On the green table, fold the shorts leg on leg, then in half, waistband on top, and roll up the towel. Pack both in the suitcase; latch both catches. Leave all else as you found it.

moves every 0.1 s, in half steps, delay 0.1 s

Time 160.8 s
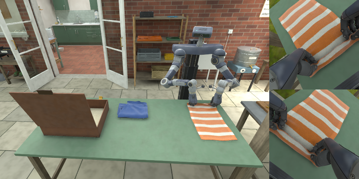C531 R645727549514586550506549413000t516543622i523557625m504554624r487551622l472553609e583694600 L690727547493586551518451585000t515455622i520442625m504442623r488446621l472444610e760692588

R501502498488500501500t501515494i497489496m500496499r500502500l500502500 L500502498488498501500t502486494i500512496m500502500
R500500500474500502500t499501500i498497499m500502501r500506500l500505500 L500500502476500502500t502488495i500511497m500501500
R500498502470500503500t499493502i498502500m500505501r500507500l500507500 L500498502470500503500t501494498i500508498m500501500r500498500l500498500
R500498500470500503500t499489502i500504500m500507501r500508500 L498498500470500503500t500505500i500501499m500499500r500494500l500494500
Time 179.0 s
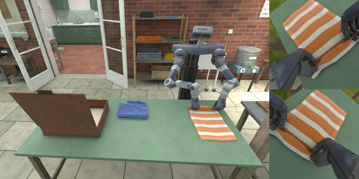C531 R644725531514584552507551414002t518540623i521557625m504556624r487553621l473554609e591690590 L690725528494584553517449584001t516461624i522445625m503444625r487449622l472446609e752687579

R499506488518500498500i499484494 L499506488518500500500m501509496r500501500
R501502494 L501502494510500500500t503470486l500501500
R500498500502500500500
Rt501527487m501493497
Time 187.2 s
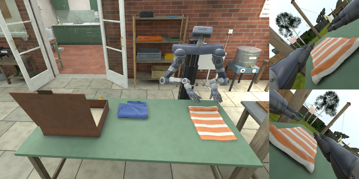C531 R643718541505588453510453412030t558603574i527643597m504653602r482645598l460623586e588711645 L689718539489589455521546586029t557396574i527357597m504347602r483355598l461380589e762710628

R500544518e464478506 L500546518
R502546516e465478500 L500546516t501501500
R503546514e470482495 L501546514t502501500
R501546512e476486493 L501546512
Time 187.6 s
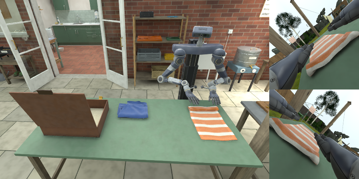C531 R643728545505588453510453412030t555604574i527643597m504654602r482645598l460623585e582707647 L689729542489589455521546586028t554395574i527357597m504347602r483355598l461380589e765707632

R500544510e479488490 L500542510e512494497
R501538506e485490487 L501538506e514492489
R500530502e491494488 L500532502e506496492
R500524500e496498493 L500524500
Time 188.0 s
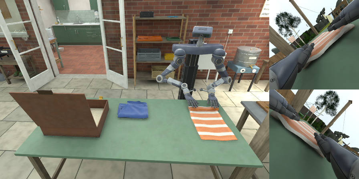C531 R643738546505588453510453412030t555604574i527643597m504654602r482645598l460623585e577704644 L689738544489589455521546586029t556396574i527357597m504347602r483355598l461380589e768706632

R500518498 L500518498
R501512494 L499512494
R499508488 L500506490
R499504486 L501504485
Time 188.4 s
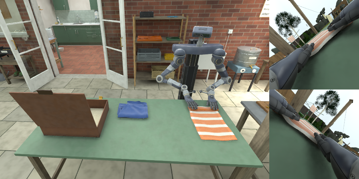C531 R643743545505588453510453412030t555604574i527643597m504654602r482645598l460623585e577704643 L689743543489589455521546586029t556396574i527357597m504347602r483355598l461380589e767707632

R498502482 L499502480
R499500480 L499502480
R499498480 L499500480
R499498480 L499498480
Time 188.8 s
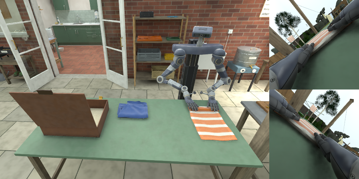C531 R643744541505588453510453412030t555604574i527643597m504654602r482645598l460623585e579705641 L689744539489589455521546586029t556396574i527357597m504347602r483355598l461380589e765708630

R499498480 L500498482
R500498482 L500498482
R500498482e513510495 L499500480
R499500480e518512498 L499500480
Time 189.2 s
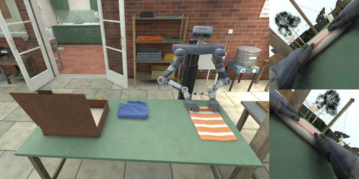C531 R642744536505588454510453412030t555604574i527643597m504654602r482645598l460623585e581706639 L689744534489589455521546586029t556396574i527357597m504347602r483355598l461380589e762709628

R499500480e513508493 L497498480e478510501
R499498480e509504488 L499498480e474512504
R497498480e507504486 L499498480
R499498480e507504486 L499498480
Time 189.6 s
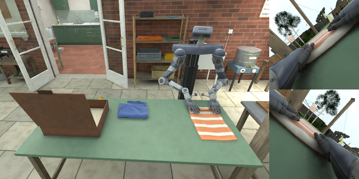C531 R642744531505588453510453412030t555604574i527643597m504654602r482645598l460623585e584708637 L689744529489589455521546586029t556396574i527357597m504347602r483355598l461380589e758711628

R499500480e507502484 L499500480l500498497
R499500480e507502484 L499500480
R499498480e504502483 L499498480
R499498478e504500481 L499498478
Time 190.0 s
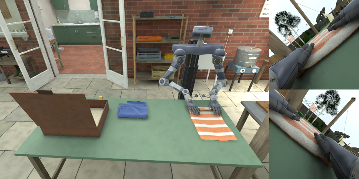C531 R642744526505588453510453412030t555604574i527643597m504654602r482645598l460623585e585709633 L688744524489589455521546586029t556396574i527357597m504347602r483355598l461380589e756712625

R499498478e504498481 L501498477
R498500482e502498483 L500498482
R500498492e502500491
R500498500e501500498 L500498500
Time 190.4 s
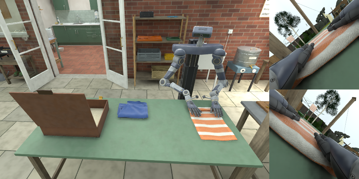C531 R642744521505588453510453412030t555604574i527643597m504654602r482645598l460623585e586708629 L688744519489589455521546586029t556396574i527357597m504347602r483355598l461380589e755712621

hold
hold
R500498502 L500498502
R501488506 L501488506
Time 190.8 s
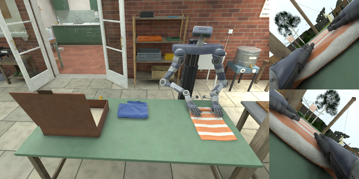C531 R642744521505588453510453412030t555604574i527643597m504654602r482645598l460623585e586708629 L688744519489589455521546586029t556396574i527357597m504347602r483355598l461380589e755712621

R501478512 L501478512
R500478527 L502478526
R501484541 L501484541
R502492553 L502490553
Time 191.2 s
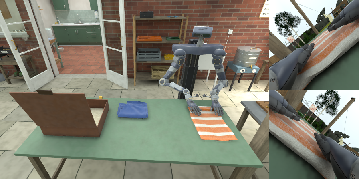C531 R642740524505588453510453412030t555604574i527643597m504654602r482645598l460623585e584708631 L688741522489589455521546586029t556396574i527357597m504347602r483355598l461380589e756711622

R504496561 L502496563
R505498565 L503500565
R502502563 L504502563
R503506557 L505506556
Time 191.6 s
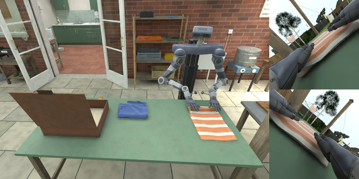C531 R642739535505588453510453413030t555604574i527643597m504654602r482645598l460623585e582707640 L689739533489588455521547586029t556396574i527357597m504347602r483355598l461380589e760710631

R503510547e472482513 L503510547e532482505
R503514530e475484498 L501516531e525486492
R502520516e486490493 L500520516e516490490
R500520508e495496497 L500520508
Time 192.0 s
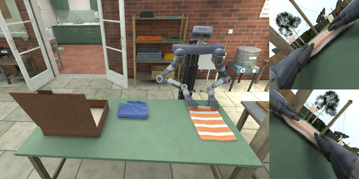C531 R643741547505588453510453412030t555604574i527643597m504654602r482645598l460623585e577704644 L689741544489588455521547586029t556396574i527357597m504347602r483355598l461380588e767707633

R499518504e500500502 L501518504
R499512496e504504499 L501512496
R499506488e507506494 L499506488
R500502482e508506492 L500502484
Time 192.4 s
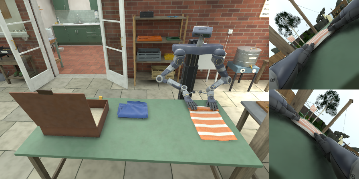C531 R643745547505588453510453412030t555604574i527643597m504654602r482645598l460623585e577704644 L689745545489589455521546586029t556396574i527357597m504347602r483355598l461379588e767706632

R500500482e508506492 L500500482
R500500482e508506492 L498498482l499497497
R500498482e508506490 L499500480l499497496
R499498480e508506490 L499500480
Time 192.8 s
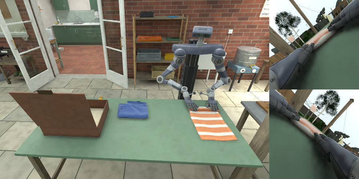C531 R643746542505588453510453412030t555604574i527643597m504654602r482645597l460623585e579705642 L689746540489589455521546586029t556396574i527357597m504347602r483355597l461379588e765708631

R499498480e508506490 L499498480
R499498480e507506488 L499498480l500501500
R499500480e507506488 L499498480l500501501
R499500478e513510493 L497498480
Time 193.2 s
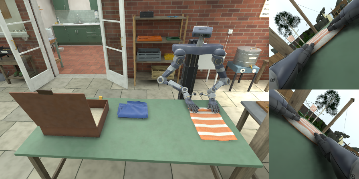C531 R643746538505588453510453412030t555604574i527643597m504654602r482645597l460623585e580706639 L689746535489589455521546586029t556396574i527357597m504347602r483355597l460377584e762709629

R499498478e518512496 L499500478
R499498478e515508492 L498500476e481510496
R498498476e511506487 L498498476e475510500
R498498476e510504483 L500498475
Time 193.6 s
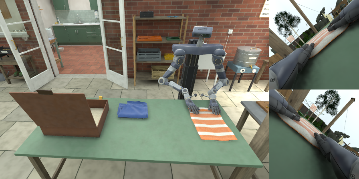C531 R642746532505588453510453412030t555604574i527643597m504654602r482645597l460623585e584708637 L688746530489589455521546586029t556396574i527357597m504347602r483355597l460377585e759711628

R498498476e508504482 L500498475
R498500474e508502480 L498498476
R498498476e506500480 L498500476
R499498486e503500487 L499498486
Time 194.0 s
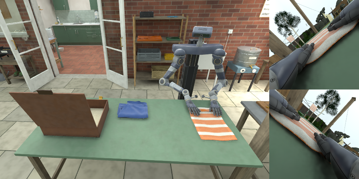C531 R642746526505588453510453412030t555604574i527643597m504654602r482645597l460623585e585709633 L688746524489589455521546586029t556396574i527357597m504347602r483355597l460377585e756712625

Re501502496
hold
R500498502
R500498502
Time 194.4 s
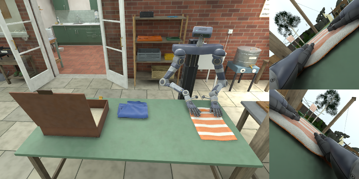C531 R642746524505588453510453412030t555604574i527643597m504654602r482645597l460623585e586709632 L688746522489589455521546586029t556396574i527357597m504347602r483355597l460377585e755712624

R500490502 L500490500
R500478502 L500478502
R500464502 L500466502
R500456502 L500456502
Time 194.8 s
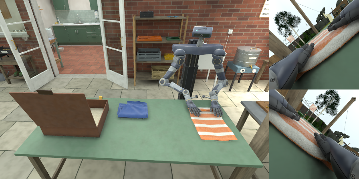C531 R642743524505588453510453412030t555604574i527643597m504654602r482645597l460623585e585708631 L688744522489589455521546586029t556396574i527357597m504347602r483355597l460377585e756712623

R501454504502500500500 L501454504
R501456504504500499500 L501456504504500499500
R502456510510500498500 L502456508510500500500
R504454516518502496500 L505456513516498500500
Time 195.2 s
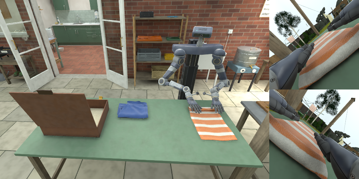C531 R642734524505589455510454412030t555604574i527643597m504654602r482645597l460623585e581706627 L688734522489589456521545587029t556396574i527357597m504347602r483355597l460377585e759710619

R507454521524502497500e478466450 L506454519525498500500
R509454522528502496500e481464445 L505454521529498501500
R509458522528502496500e488470449 L503458522527498502500
R507464523524502497500e494474456 L503464522525500500500
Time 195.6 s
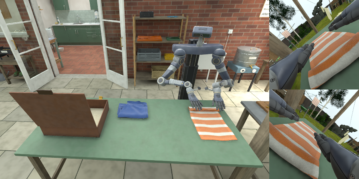C531 R643724529508595470507470405030t555604574i527643597m504654602r482645597l460623585e576699618 L689724526489595472519530594029t556396574i527357597m504347602r483355597l460377585e763704609

R506474519518500498500 L504474518518500500500
R503482514514500499500 L503482512512500499500
R502490508 L501490506506500501500
hold
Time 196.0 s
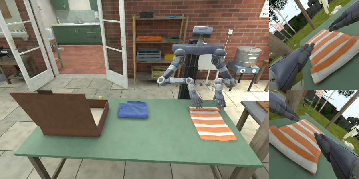C531 R644718533509598485506485401030t555604574i527643597m504654602r482645597l460623585e575694610 L690719530489598486519515597029t556396574i527357597m504347602r483355597l460377585e764700602

L500500502
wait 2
Lt510507505i499505506m500502503
Lt522532521i497514515m500513512r501506506l501501501
Lt514562539i495529523m500524518r502514513l503503504
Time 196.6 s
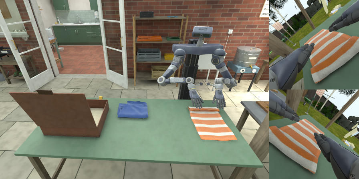C531 R645718533509599486506485401030t555604574i527643597m504654602r482645597l460623585e576694610 L690718530489599487519515597030t557397575i527357598m504347602r483355597l460377585e764700602

Lt481586546i496530521m500537519r504528520l507510511
Lt443588531i497520512m500532512r504527517l510516515
Lt446560513i499511505m500523506r503522511l508512511
Lt469531500r501513505
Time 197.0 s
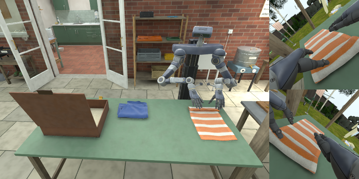C531 R645718533509599486506485401030t555604574i527643597m504654602r482645597l460623585e576694610 L690718530489599487519515597079t552480624i522389622m504383624r486380617l467386595e764700602

Lt491512497l502504503
Lt494504498
Rt511493504i499496505m500498502 Lt494502499
Rt523468520i497487513m500487511r501495506l500499502
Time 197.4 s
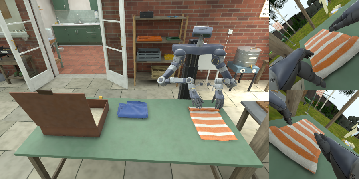C531 R645718533509599486506485401030t555604574i527643597m504654602r482645597l460623585e576694610 L690718530489599487519515597096t520512623i521394624m504393626r487393622l472396602e764700602

Rt515437538i495472522m500473518r503484514l503494508
Rt481414546i496472520m500460520r504476518l508488513
Rt442412531m499472512r504471517l510486513
Ri499486507m499481506r502483509
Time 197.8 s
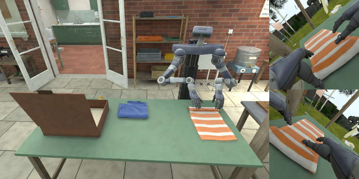C531 R645718533509599486506485401060t573549610i522620617m505627620r485630611l463618592e576694610 L690718530489599487519515597096t515513623i521394624m504393626r487393622l472396602e764700602

Rt468469500m500491502r501486506l504495504
Rt492488497l502495503
R500500502t494497499i499497501m500495500r500493502l501495503 L500500502t500498501i500501501m500502500r500502500l500501501
R500508500502500500500l501497502 L500508500502500500500
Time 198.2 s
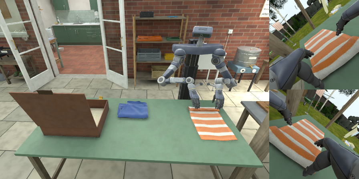C531 R645718533509599486506485401096t521489624i521606624m504607626r487609621l471607601e576694610 L690718530489599487519515597096t515513623i521394624m504393626r487393622l472396602e764700602

R500518498504500499500t495503501i500497501m500497500r500496500l501498502 L500518498504500499500t500497501i500502501m500503500r500503500l500502501
R500522498504500499500m500498500l501498502 L500522498504500499500
R500522498504500499500t500503501i500497501m500497500r500497500 L500522498504500499500t500497501i500503501m499503500r500503500l500501501
R500522498504500499500t500503501i500497501m500499500 L500522498504500501500t500495501i500505501m500501500l500501501e501498496
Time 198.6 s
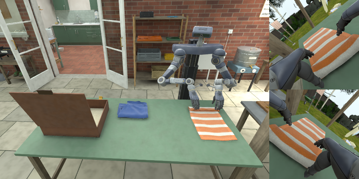C531 R645721533510599488506487401096t515490624i521603625m504604626r487604622l472602604e576695610 L690722530489599489519512597096t515510624i521396625m505396626r487396622l472398603e763700602

R500522500504500501500t500509502i500494501m500498500r500497500l500499501 L500522500504500501500t500496501m500503500r500503500l500500501
R502522500504500501500t500502501i500499500m500500499 L501522498504500499500t500496501m500501500l500502501
R501520498504500499500t500509502i500498501m500497500r500496500l500497502 L500520500504500499500t500490502i500504501m500503500r500504500l500503502
R500516500t500498499i500501499m500497500l500498501 L500516502t500499500i500499500m499500500
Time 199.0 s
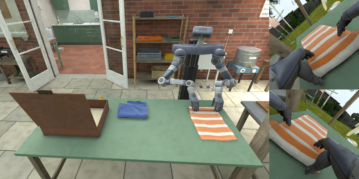C531 R645727532510599492506491401088t515497625i521598626m504602625r487601622l472601604e577696610 L690727529489599493519509598090t515505625i521401626m504399625r487399622l472399604e763701602

R499512504498500500500t500502500i500498500m500498500r500496500l500497501 L500510502498500500500t500493501i500503501m500502500r500504500l500503501
R501510504494500501500t500510501i500494501m500497500 L501508504494500501500t500504498i500500499m500503500l500502501
R501508504494500499500t500501499i500497499m500495500r500495500 L501508504t500501499i500502499m500505500r500504500
Ri500498499m500495500l500498501 L499504504496500499500t500502499m500505500l500503501
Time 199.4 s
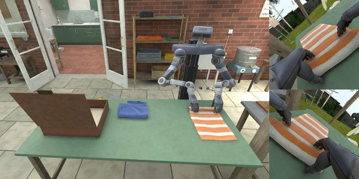C531 R645730532510599491506490401083t515500626i521597626m504599625r487597622l472596606e578698612 L690730529489599492519510598082t515499626i521404627m504401625r488403622l472403606e763702604

R501500504498500500500t500496498m500495500r500495500l500496502 L501502504t500498500i500503500m500505500r500505500
R499500504t500500499i500496500m500495500l500496502 L501500504498500500500t500497500i500505500m500505500r500504500l500502501
R499500504498500500500t500504500i500495500m500495500r500495500l500494502e496498501 L501500504t500493500m500505500r500505500l500505502
Rt500505500i500495500m500495500r500496500e496498501 L501500504498500500500t499497500i500504500m500505500r500504500
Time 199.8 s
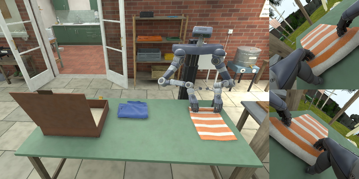C531 R645731533510599489506488401078t515500624i521594625m504593625r487591622l472593608e578699614 L690731530489599490519512598079t516501625i521407626m504407625r488408622l472406607e762703606

R501500504498500500500t500505500i500496500m500495500r500495500l500494501 L501502504t500493500i500504500m500505500r500505500l501507502
Rt500504500i500495500m500495500r500496500 L501502504498500500500t500497500i500504500m500505500r500505500
R501500504498500500500t500505500i500495500m500495500r500495500l500496500 Lt500493500i500504500m500505500r500505500l500505500
R500500500500500500500t500505500i500495500m500495500 L500502500500500500500t500496500i500504500m500505500
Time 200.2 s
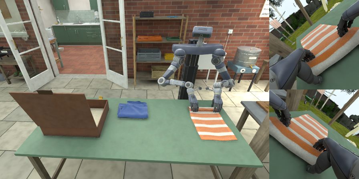C531 R645731533510599488506487401067t515505624i521587625m504586625r487586622l472586609e577699615 L690731530489599489519513597069t515497625i521412626m504413625r488414622l473413609e763703607

R500502498504500499500t500505500i500495500m500495500r500496500l500497500 L500504498504500499500t500492500i500504500m500505500r500504500l500503500
R499502496506500501500t500505500i500496500 L499504496506500499500t500496500i500504500m500504500
R501502498506500501500t500505500i500496500m500496500r500496500l500497500 L501504496506500501500t500492500i500504500m500504500r500504500l500503500
R501502498506500499500t500505500 L501502496504500501500t500496500i500505500
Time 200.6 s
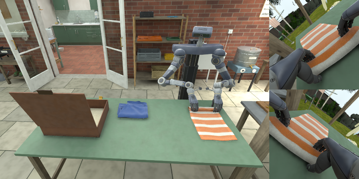C531 R645731533510599489506489401058t515509624i521582625m504581625r488582622l472583609e577698613 L690731530489599492519510598061t515493625i521416626m504418625r488418622l473417609e762703605

R499500496t500505500i500496500m500497500r500496500l500497500 L501502496502500500500t500495500i500505500m500504500r500504500l500503500
R499498496502500500500t500505500 L499500496502500500500t500495500i500504500l500502500
R499498496504500499500t500506500i500497500m500498500r500494500l500494500 L499500496504500499500i500503500l500502500
R499498496512502499500t501517498i500491499m500495499r500494500l500494500 L499498496510500500500t500495500
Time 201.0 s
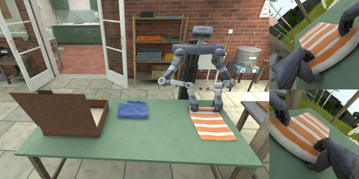C531 R645731532510599494506493400047t515515624i521577625m504577625r488577622l472580609e578697611 L690731529490599495519507598051t515488625i521422626m504423625r488423622l473420609e762702603

R499496496518500500500t502526494i500486497m500492498r500494500l500494500 L501496496518500500500t500495500i500502500m500501500l500501500
R499494496520500499500t502520496i500488498m500492499r500495500l500495500 L501496496522500499500t500489498i500506499m500504499r500506500l500507500
R501494496522500499500t501508498i500494499m500494500r500495500l500495500 L499494496522500497500t501480496i500512498m500507499r500507500
R501494498522500499500t500497501i500501500m500499500r500499500l500498500e502474463 L500494498520500497500t501481496i500512498m500507499r500507500l500507500
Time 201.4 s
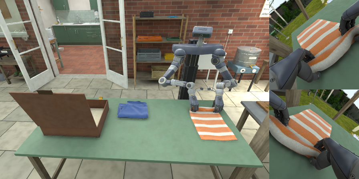C531 R644731531511599506505505400016t516536621i521565623m504570624r488571622l472573609e578694605 L690731528490599508519494598041t515481624i521425625m504425625r488425622l472423609e761698596

R500492498520500497500t499488503i500506502m500503501r500503500l500503500 L500494498522500499500t501489498i500507499r500505500l500504500
R499492494524500498500t499484503i500509502m500506501r500506500l500506500 L501494494524500498500t500500501i500501500m500501500r500501500l500501500e490470459
R500494492526500498500m500504501r500504500 L500494492526500498500t499509502i500495501m500497500r500497500l500497500
R500496490528500498500t499493501i500503500 L500494490529500499500t499513503i500492502m500496501r500495500l500495500
